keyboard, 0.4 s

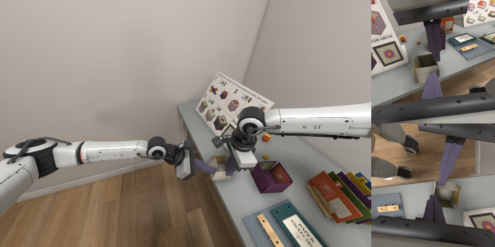R 172 466 245, 0 100 -2, -5 2 100, 0. L 110 487 263, 79 62 3, 4 0 -100, 0. Base. Camera 1314, 0 65 76, 100 0 0

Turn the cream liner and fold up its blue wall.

L> d25 f13 w14
